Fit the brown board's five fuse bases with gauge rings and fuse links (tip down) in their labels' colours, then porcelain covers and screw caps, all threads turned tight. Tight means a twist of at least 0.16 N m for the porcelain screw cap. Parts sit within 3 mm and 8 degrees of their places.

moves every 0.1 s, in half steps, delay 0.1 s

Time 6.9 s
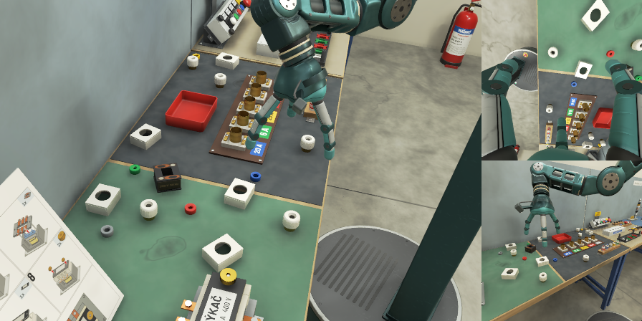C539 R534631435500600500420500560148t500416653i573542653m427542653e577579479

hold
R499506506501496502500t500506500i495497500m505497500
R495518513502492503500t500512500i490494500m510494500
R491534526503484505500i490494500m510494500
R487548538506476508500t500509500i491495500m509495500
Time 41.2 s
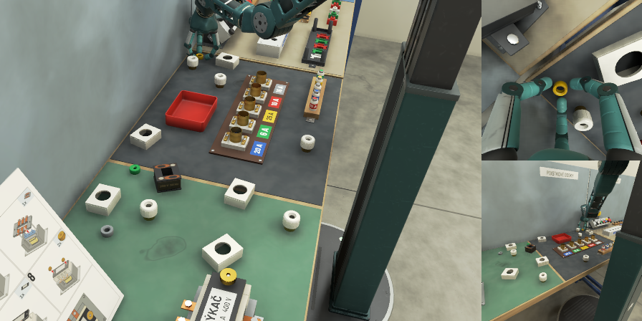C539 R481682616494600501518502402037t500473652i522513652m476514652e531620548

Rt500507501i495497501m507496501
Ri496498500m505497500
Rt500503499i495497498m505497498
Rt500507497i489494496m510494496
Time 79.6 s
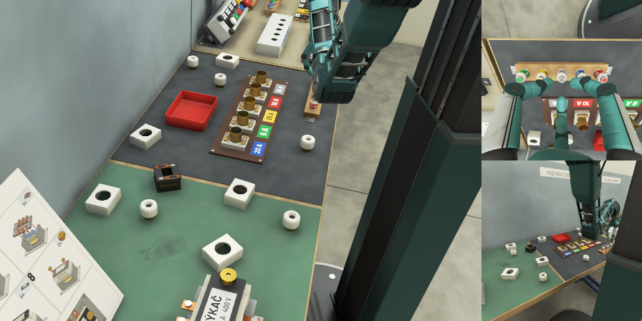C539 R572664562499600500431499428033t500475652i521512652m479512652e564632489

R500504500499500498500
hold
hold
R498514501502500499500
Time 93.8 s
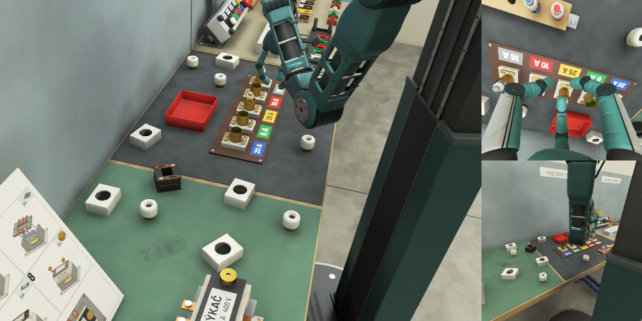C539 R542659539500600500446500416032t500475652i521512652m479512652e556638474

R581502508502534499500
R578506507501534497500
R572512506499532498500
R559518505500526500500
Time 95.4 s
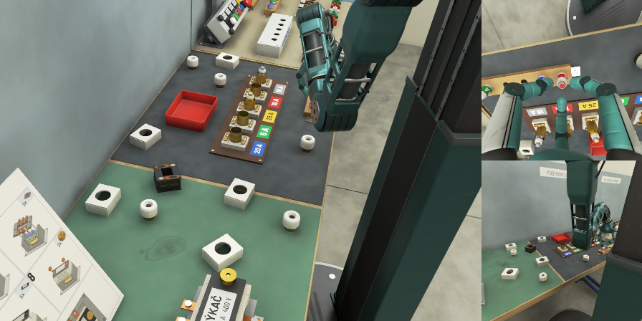C539 R567671541499600500419499441032t500475652i521512652m479512652e563639471

R500522500502500499500
R500512500
hold
hold
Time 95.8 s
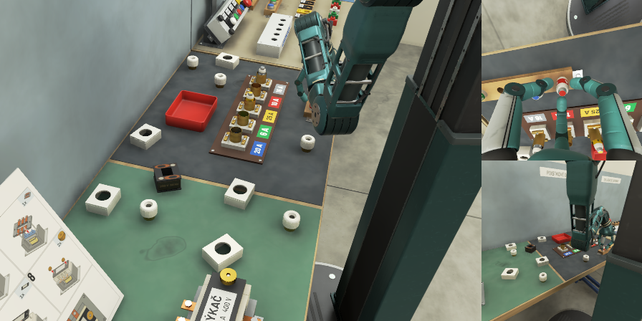C539 R567674541500600501419500441032t500475652i521512652m479512652e563640469

hold
Rt500505500i496497500m504497500
Rt500510500i491495500m509495500
Rt500511500i490494500m510494500
Rt500503499i496497498m504497498
Rt500504497i493496495m507496495
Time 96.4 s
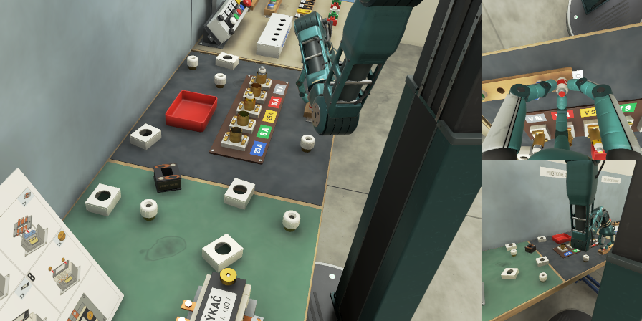C539 R567674541500600501419500441018t500483653i515509653m485509653e563640469

Rt500507495i490494493m510494493
R500492500t500507497i491494495m509495495
R500478500
R492464503500498500500m508495496
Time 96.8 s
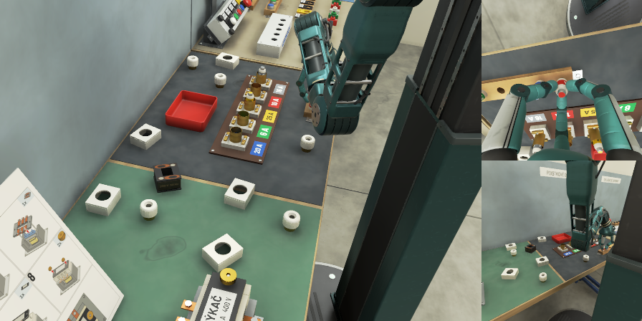C539 R567673541500600501419500441016t500484651i514508651m486508651e563640470

R478452508500496500500
R454450517500492500500
R429460527500488500500
R411468532497484499500
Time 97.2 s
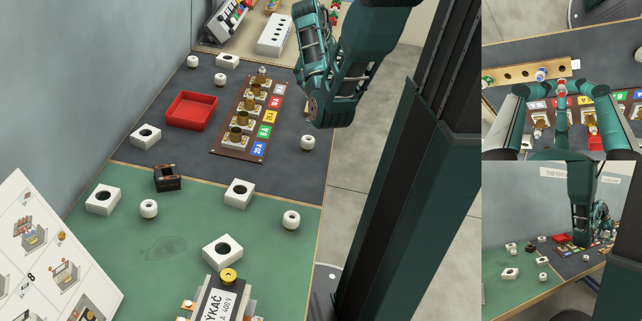C539 R559663544500600501422501437016t500484651i514508651m486508651e559637477

R405474534497482499500
R405478534500482500500
R409482533501484502500
R418490529501486502500
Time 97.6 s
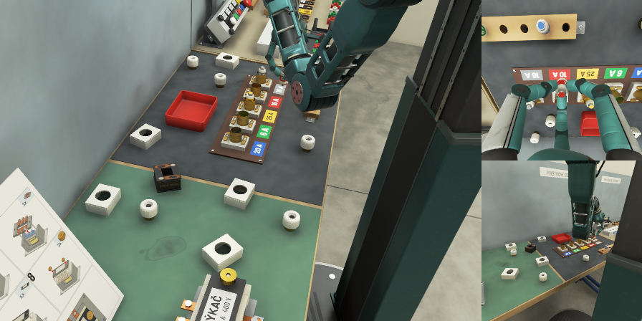C539 R539658551501600500431500428016t500484651i514508651m486508651e549631487

R432502525501488502500
R455512516501492502500
R480518506
R496516501
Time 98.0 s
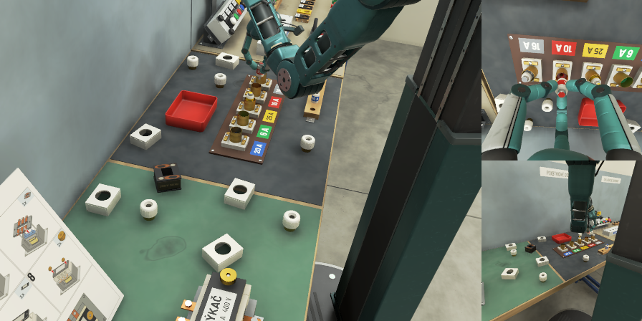C539 R526659556500600500437500423016t500484651i514508651m486508651e544628489

hold
hold
hold
R500510500498498501500
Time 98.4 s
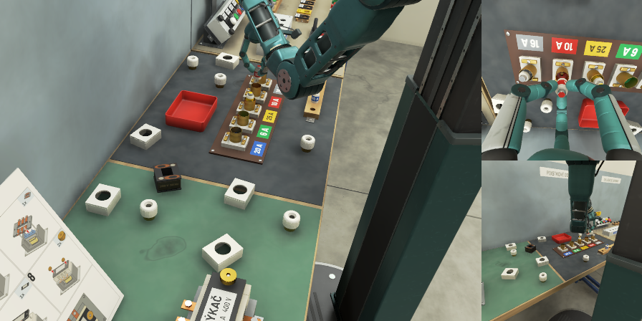C539 R526660556500600500437500423016t500484651i514508651m486508651e544629489

R499520498
R499528498499498498500
R500532500
R500530500
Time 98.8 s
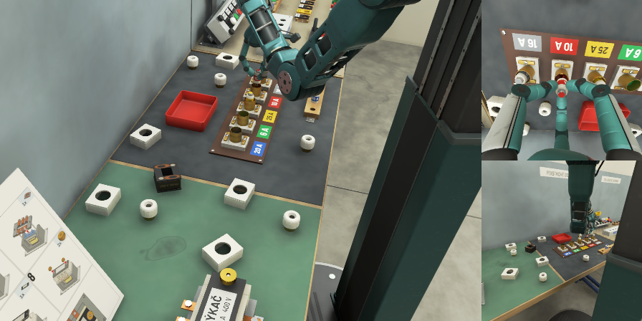C539 R526665556500600499438500422016t500484651i514508651m486508651e545630488

R500524500
R500516500
R502510499t500507497i492494496m507495496
hold
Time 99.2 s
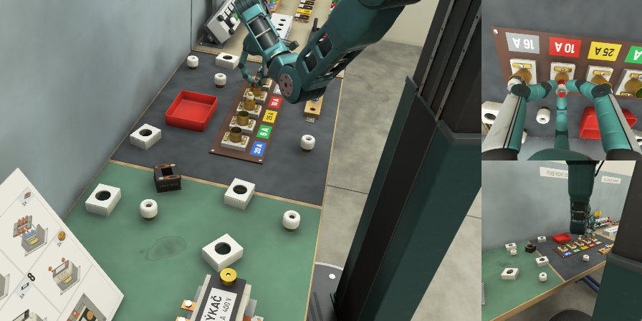C539 R526670556500600499438500422016t500484651i514508651m486508651e546630487

hold
Ri492494496m507495497
Ri492494496m507495497
Rt500505497i494495497m506496497
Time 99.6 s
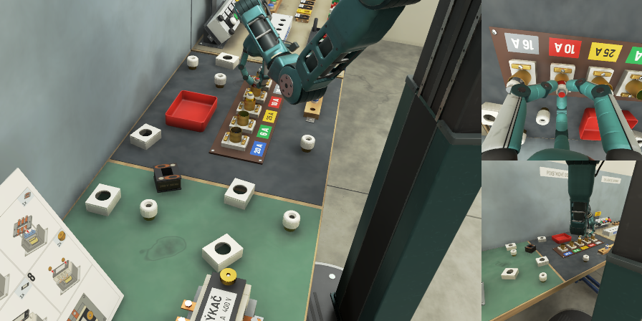C539 R526670556500600499438500422016t500484651i514508651m486508651e546630486

Rt500502499i498498499m502499499
Rt500499500i501500500m500500499
Rt500499500i501501500m499501500
Rt500498500i502501500m498501500
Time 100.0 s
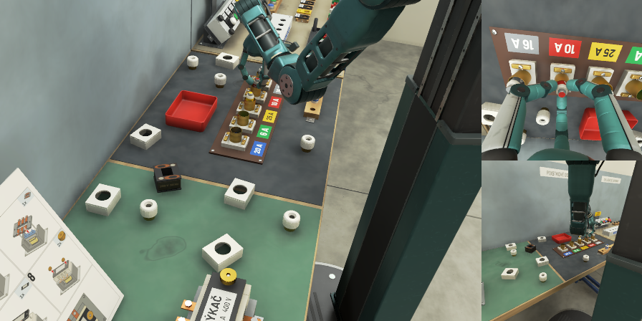C539 R526670556500600499438500422019t500482652i516509652m485509651e546630486

R500498500t500498500i502501500m498501500
R500494500t500496500i503502500m497502500
R500484500t500496500i503502500m497502500
R503474501t500496500i503502500m496502500
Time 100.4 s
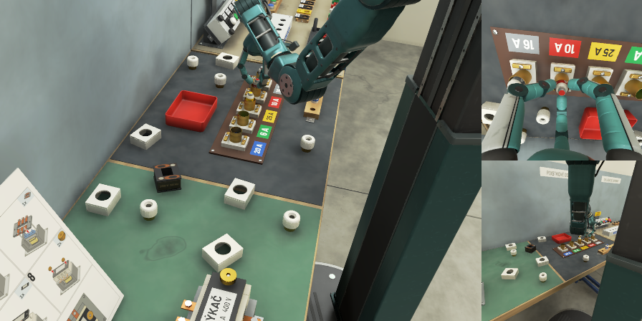C539 R526669556500600499438500422026t500479652i519511652m482511652e545630487

R516460499t500497501m497502501
R535452495i502501501
R565462492500496500500
R591478491500494500500
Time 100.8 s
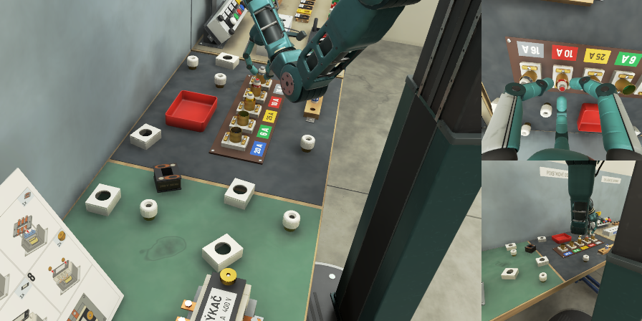C539 R534660555500600500439500421032t500476652i521512653m479512652e549631487

R601490489500496500500
R603496487500496500500
R600502490500494500500
R595508490500494500500
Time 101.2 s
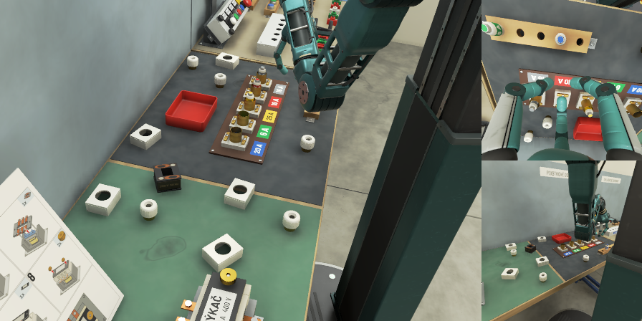C539 R556659552499600500442500419032t500476653i521512653m479512652e559635483

R579516492
R559522494502498499500
R532522497502498499500
R511520498
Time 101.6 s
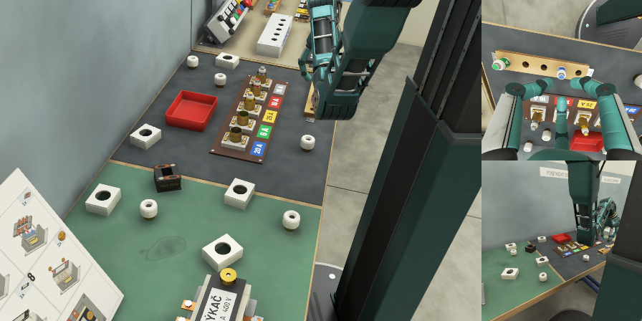C539 R570663551499600500444500417032t500476653i521512653m479512652e565637479

R500512500
hold
hold
hold
R498516501499498498500
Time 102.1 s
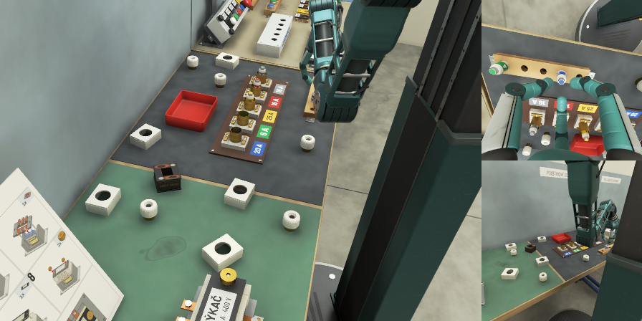C539 R570664551500600501444500417032t500476653i521512653m479512652e565637478

R497530502
R498538501
R498538501
R500528500
